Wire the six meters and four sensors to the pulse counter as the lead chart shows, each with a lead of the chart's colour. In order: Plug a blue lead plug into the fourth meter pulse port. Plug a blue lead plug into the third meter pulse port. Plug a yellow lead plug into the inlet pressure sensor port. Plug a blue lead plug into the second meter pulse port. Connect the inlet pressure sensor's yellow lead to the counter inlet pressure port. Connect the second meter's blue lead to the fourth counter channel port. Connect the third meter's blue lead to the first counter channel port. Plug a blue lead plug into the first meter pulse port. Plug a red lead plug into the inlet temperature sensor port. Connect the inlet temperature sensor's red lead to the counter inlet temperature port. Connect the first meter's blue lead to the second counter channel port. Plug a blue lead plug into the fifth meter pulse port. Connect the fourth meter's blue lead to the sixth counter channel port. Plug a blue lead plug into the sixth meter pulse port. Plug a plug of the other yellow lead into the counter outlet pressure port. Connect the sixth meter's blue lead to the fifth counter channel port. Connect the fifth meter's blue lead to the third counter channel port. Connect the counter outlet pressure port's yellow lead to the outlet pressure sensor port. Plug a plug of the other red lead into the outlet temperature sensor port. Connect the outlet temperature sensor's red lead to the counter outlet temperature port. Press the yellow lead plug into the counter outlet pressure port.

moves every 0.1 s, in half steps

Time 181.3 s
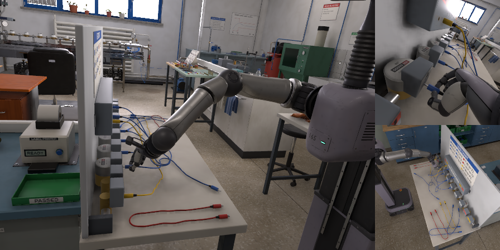C519 R463611443455589491481500598002t515528590i516547592m505538553r492536547e538534464

hold
hold
R496498494t504519489i504482487
R491498493t504522486i505480484
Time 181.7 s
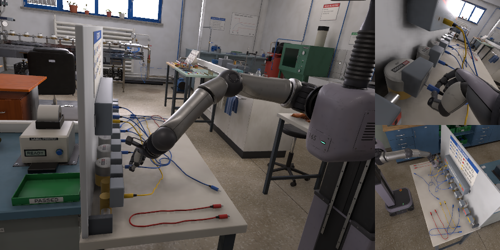C519 R463611443454589491481500598002t515528590i516547592m505538553r492536547e538534464

R487496491t504523485i505479483
R483496491t505524484i506478482
R483496491
R481496491
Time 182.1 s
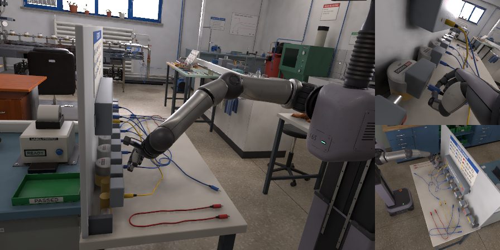C519 R461611443455589491481500598001t514529590i515547592m505538553r492536547e538536462

R481496489
R481498489
Rt505523484
R487498491
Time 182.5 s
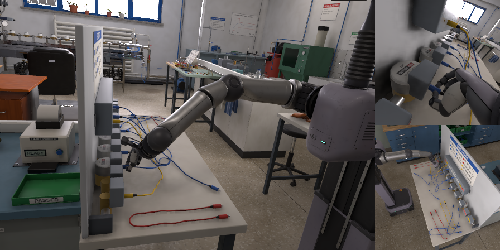C519 R460611443454589491482500598001t513529590i515548592m505538553r492536547e538538461

R498496496
R504496500
R508496501500500500500
R510496501
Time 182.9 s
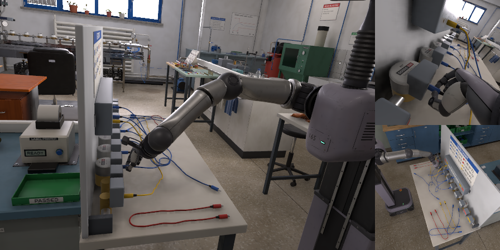C519 R460611443454588491481500598001t514529590i515547592m505538553r492536547e538536462

R510496501
hold
hold
hold
R504496500t502513493i503487492
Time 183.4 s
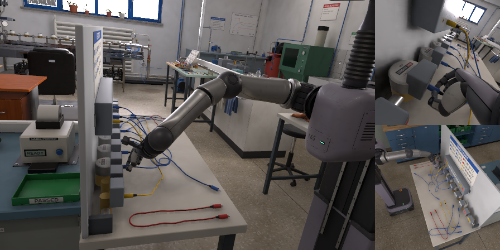C519 R460611443454589491481500598001t515529591i515547592m505538553r492536547e538536463

R502496500t500501500i500499500
Rt500498500i500501500
R502496500t500497500i500503500
R506492500t500497499i499504499
